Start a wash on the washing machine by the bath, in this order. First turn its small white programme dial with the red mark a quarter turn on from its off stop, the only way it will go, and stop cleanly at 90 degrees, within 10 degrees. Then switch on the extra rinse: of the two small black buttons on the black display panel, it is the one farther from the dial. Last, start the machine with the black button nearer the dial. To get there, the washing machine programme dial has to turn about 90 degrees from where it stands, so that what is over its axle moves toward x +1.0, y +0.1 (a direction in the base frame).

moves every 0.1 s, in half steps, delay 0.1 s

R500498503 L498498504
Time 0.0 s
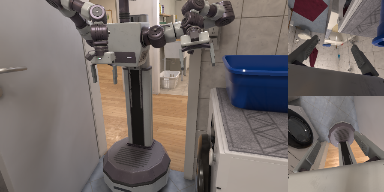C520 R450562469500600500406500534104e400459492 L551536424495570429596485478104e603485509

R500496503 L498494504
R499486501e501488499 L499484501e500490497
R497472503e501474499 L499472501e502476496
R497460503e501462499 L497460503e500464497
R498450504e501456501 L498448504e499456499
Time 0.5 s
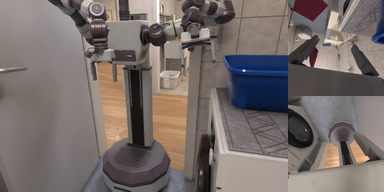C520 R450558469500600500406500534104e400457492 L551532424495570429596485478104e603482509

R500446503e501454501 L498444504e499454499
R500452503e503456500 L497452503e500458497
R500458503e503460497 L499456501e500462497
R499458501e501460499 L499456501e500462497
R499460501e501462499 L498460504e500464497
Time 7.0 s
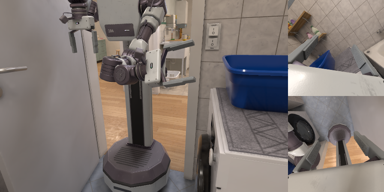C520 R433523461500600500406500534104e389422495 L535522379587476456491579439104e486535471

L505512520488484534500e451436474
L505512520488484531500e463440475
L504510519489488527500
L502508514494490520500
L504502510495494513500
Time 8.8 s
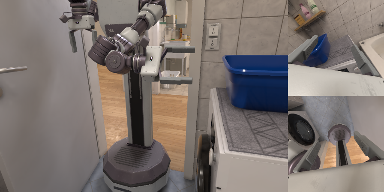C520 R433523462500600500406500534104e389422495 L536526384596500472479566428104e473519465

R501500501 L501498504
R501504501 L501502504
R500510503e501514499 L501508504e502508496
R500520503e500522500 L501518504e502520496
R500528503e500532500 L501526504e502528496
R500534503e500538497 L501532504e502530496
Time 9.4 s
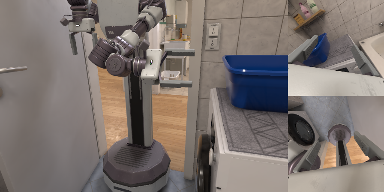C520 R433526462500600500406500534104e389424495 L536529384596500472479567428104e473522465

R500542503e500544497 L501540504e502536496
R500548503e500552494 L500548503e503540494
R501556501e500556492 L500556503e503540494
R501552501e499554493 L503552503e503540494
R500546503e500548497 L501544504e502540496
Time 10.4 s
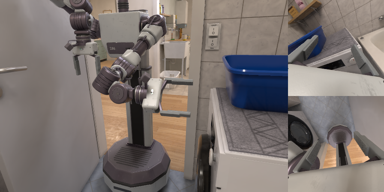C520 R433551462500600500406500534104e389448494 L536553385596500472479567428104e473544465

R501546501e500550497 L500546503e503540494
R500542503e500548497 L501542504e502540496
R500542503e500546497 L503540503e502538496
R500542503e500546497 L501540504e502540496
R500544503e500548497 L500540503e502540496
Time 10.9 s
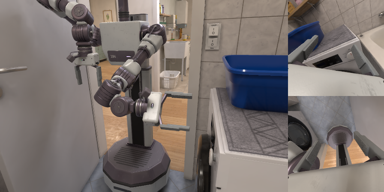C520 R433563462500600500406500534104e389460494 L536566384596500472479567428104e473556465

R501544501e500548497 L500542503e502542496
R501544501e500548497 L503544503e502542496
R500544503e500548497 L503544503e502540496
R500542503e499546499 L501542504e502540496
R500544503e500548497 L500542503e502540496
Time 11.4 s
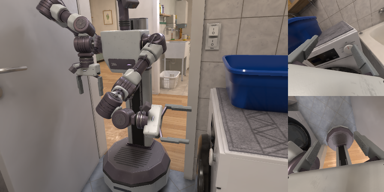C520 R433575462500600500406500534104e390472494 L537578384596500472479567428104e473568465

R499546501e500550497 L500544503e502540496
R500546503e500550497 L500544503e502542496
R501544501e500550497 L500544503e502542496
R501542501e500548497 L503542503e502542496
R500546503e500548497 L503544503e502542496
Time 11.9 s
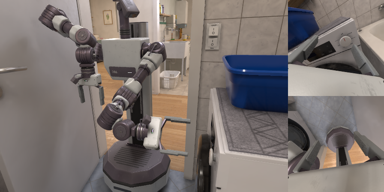C520 R433587462500600500406500534104e390484494 L536590384596500472479567428104e473580465

R500544503e500546497 L500540503e502542496
R501536501e500544500 L500534503e500542497
R501528501e500538503 L501528504e500538497
R500520503e499526501 L501520504e500526497
R499510501 L500510503e500508497
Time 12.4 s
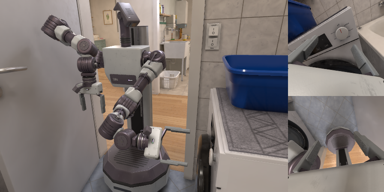C520 R433597462500600500406500534104e390495495 L536600384596500472479567428104e473592465

Le502498496
hold
R501502501 L503500503
hold
hold
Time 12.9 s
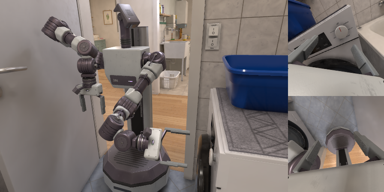C520 R433598462500600500406500534104e390496495 L536600384596500472479567428104e473594465

L506498497500500500463
L514498492
L528498480499502501500
L539498472
L545498466
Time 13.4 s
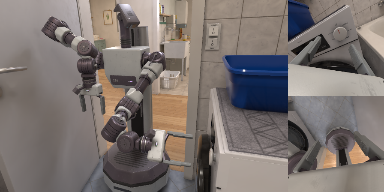C520 R433598462500600500406500534104e390497495 L540601381596500471478566428082e475593463

R500498503 L546498465
L542498472
L534498484
L530498491
L531498493
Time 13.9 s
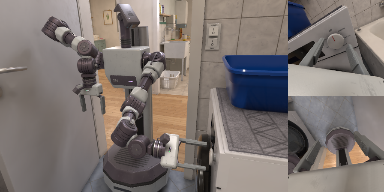C520 R433598462500600500406500534104e390496495 L550601374596500471478566428067e484589455

L526498495
L520496498
L511496500
hold
hold
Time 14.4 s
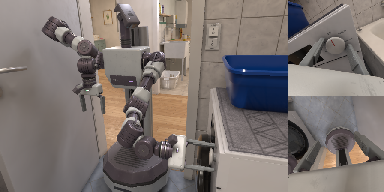C520 R433598462500600500406500534104e390496495 L556601372596500471478566428067e487589453

L498498504500500500481
hold
hold
hold
hold
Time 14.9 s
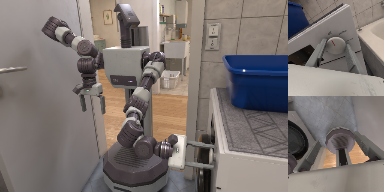C520 R433597462500600500406500534104e390496495 L556600372596500471478566428053e488589453

hold
L500500503500502500494
hold
hold
hold
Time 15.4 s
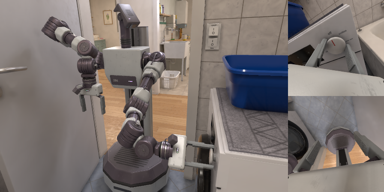C520 R433598462500600500406500534104e390496495 L556600372596500471478566428053e488589454

L499500501
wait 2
L499500501509500497500
L499500501520500495500
L500500503534500490500
L500500503551500485500
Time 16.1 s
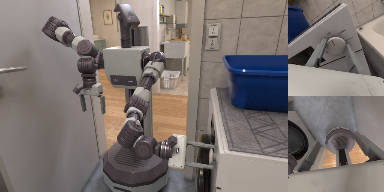C520 R433597462500600500406500534104e390496495 L556600372596500471480571432053e488589453

L500500503569500480500e504496496
L500498503579500476500
L500498503587500473500e499496499
L500498503591500472500
L500498503589500472500e499494499
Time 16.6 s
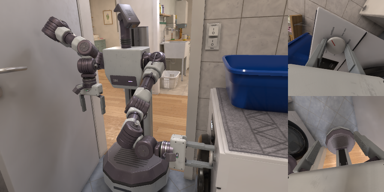C520 R433598462500600500406500534104e390497495 L556601372596500471498600494053e489589453

L499498501584500473500
L499498501573500478500e500494500
L499498501563502479500
L499498501544502486500
L499498501529502490500
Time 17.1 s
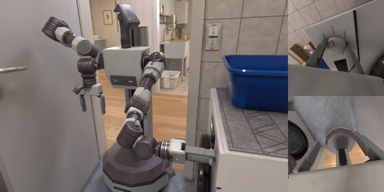C520 R433598462500600500406500534104e390497495 L556601372596500471516581556053e489589453

L499498501514502495500
hold
hold
L499498501501502499514
hold
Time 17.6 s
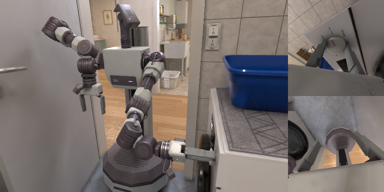C520 R433598462500600500406500534104e390497495 L556601372596500471519575563053e490589452

hold
hold
L500496506
L491496508
L478496512
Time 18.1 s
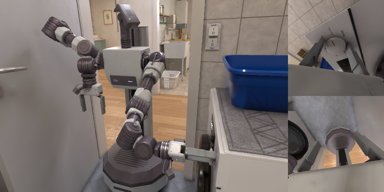C520 R433598462500600500406500534104e390497495 L556601372596500471519575563067e489589453

L467496520
L464498531500500500460
L487504553499498499460
L515508574499498499460e489578568
L532512587500500500460e503590579
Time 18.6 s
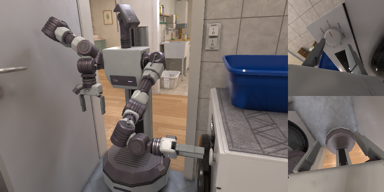C520 R433598462500600500406500534104e390497495 L550602380596500471519575563057e485595459

L537512592500500500460e511584580
L537512589499500499460
L538512585499500499465
L537510572
L534506553
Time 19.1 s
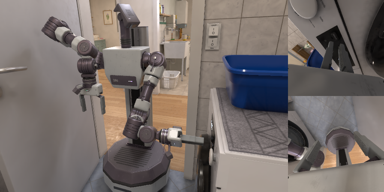C520 R433598462500600500406500534104e390496495 L560606402595500470520575563013e488617480

L536504527500498500500
L535500505
L531498495
L523498495
L517498498
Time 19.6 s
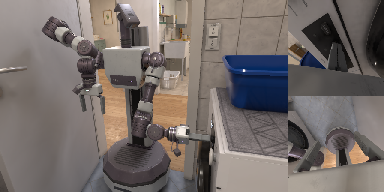C520 R433598462500600500406500534104e390497495 L568607406596500471519575563000e493622484

L514498498
hold
hold
hold
R501500501 L499498501
L487498504
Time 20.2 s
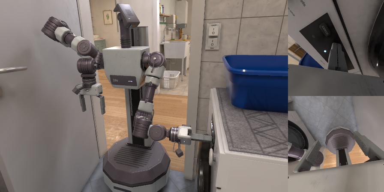C520 R433598462500600500406500534104e389497495 L570607406596500471519575563000e494622484

L473498498
L465498486
R500498503 L466496463
L475496447
L495496453
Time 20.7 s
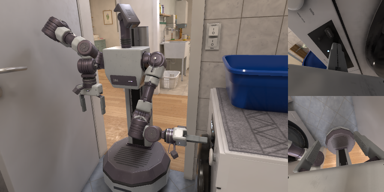C520 R433598462500600500406500534104e390497495 L563607402596500471519575563000e491619481

L511498468
L518500484
L519498494
L517498498
L513498499
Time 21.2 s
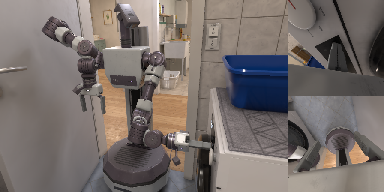C520 R433598462500600500406500534104e390496495 L565606394596500471519575563000e492615474

L508498500
hold
hold
R500500500 L501498501
L493498504500500500540
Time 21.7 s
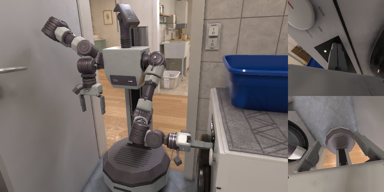C520 R433598462500600500406500534104e390497495 L566606394596500471519575563000e493615474

R500498503 L478498509500500500540
L464498512500500500540
R500498503 L453496511500500500540
L445492508500500500540
L440492504499500499540
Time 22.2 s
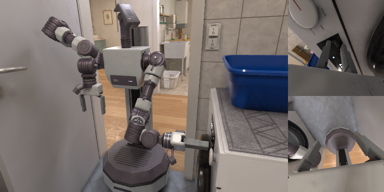C520 R433598462500600500406500534104e390497495 L560606395596500471519575564034e489614475

L441492501499500499540
L445492500500500500540
L453492500499500501540
L469494499499500501534
L482496501500500500500
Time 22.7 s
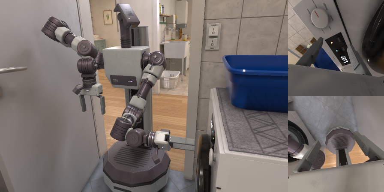C520 R433598462500600500406500534104e390497495 L545605395596500471519575563079e480610476

L493498501
L497498503
hold
hold
L501498501
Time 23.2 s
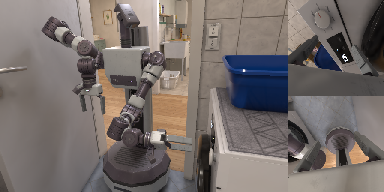C520 R433598462500600500406500534104e390497495 L542605395596500471519575563104e478608475

hold
hold
L500500500
hold
hold
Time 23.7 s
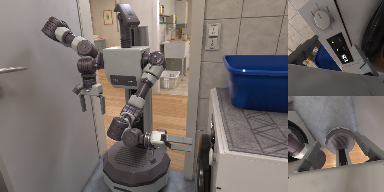C520 R433598462500600500406500534104e390497495 L542605395596500471519575563104e478608475

hold
hold
hold
hold
hold
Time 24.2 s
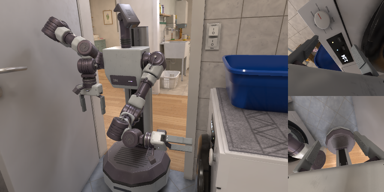C520 R433598462500600500406500534104e390497495 L542605395596500471519575563104e478608475

hold
hold
hold
hold
hold
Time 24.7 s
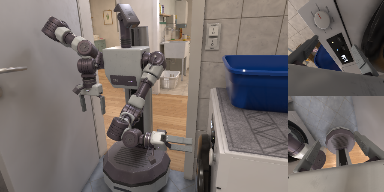C520 R433598462500600500406500534104e390497495 L542605395596500471519575563104e478608475

hold
hold
hold
hold
hold
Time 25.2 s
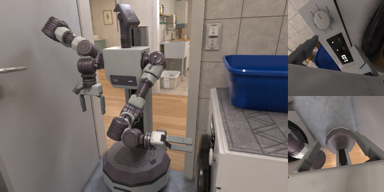C520 R433598462500600500406500534104e390497495 L542605395596500471519575563104e478608475

hold
hold
hold
hold
hold
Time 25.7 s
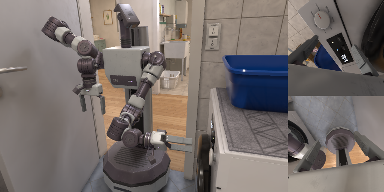C520 R433598462500600500406500534104e390497495 L542605395596500471519575563104e478608475

hold
hold
hold
hold
hold
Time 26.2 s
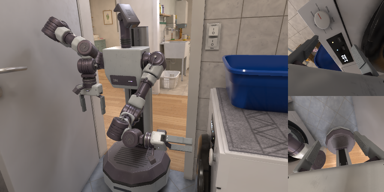C520 R433598462500600500406500534104e390497495 L542605395596500471519575563104e478608475

done
